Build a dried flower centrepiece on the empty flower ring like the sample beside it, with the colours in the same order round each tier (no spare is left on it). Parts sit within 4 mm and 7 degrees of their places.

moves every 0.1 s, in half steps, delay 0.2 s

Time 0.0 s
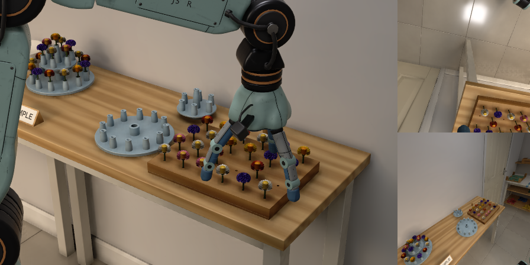C530 R523647470500600501441499581142t500418647i571541647m429541647e439566454

hold
B503502502
B509506507
B518512513
B528519519
B536525525
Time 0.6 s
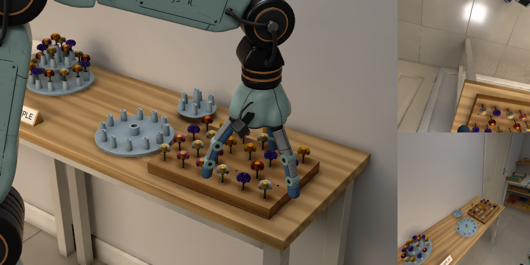C530 R524647473500600501440499580142t500418647i571541647m429541647e440566456

B542529530
B546533533
B550536535
B551537537
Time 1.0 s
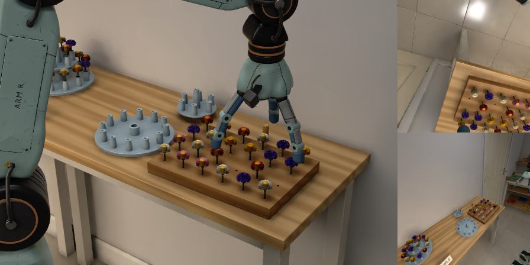C530 R528647500500600501434499575142t500418647i571541647m429541647e445566474

B551537537
B550535536
B546533533
B541529530
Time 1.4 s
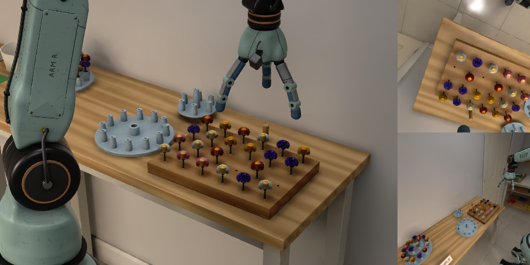C530 R529647538500600501426499567142t500418647i571541647m429541647e450566502

B535524525
B528519520
B520514514
B510507508
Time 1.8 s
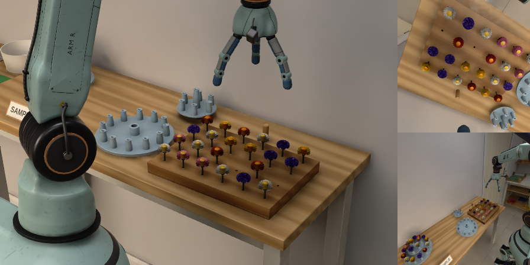C530 R528647567500600500420500560142t500418647i571541647m429541647e452566525

hold
hold
hold
hold
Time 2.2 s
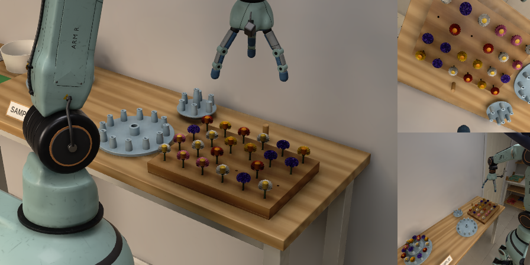C530 R527647573500600501419499559142t500418647i571541647m429541647e452566533

hold
hold
hold
R488496511500496500500
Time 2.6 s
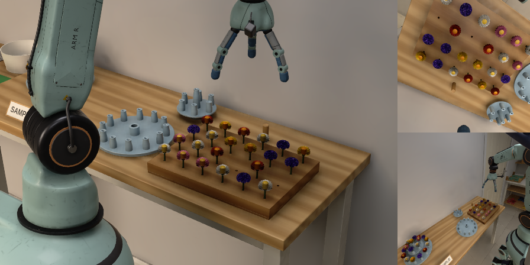C530 R527647573500600501419499559142t500418647i571541647m429541647e452566532

R473494525501492502500
R454488540503488501500
R438484553504484500500
R429482561503480501500
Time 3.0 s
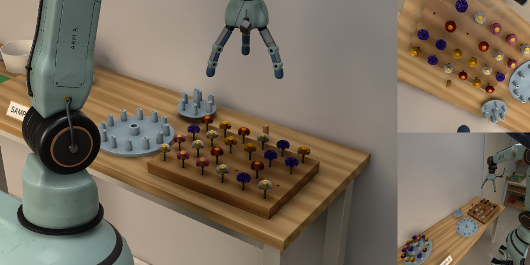C530 R523646576499600501417499555142t500418647i571541647m429541647e451565532

R426482565504478503500
R424482566505478502500
R424482566505478502500
R424482566505478504500
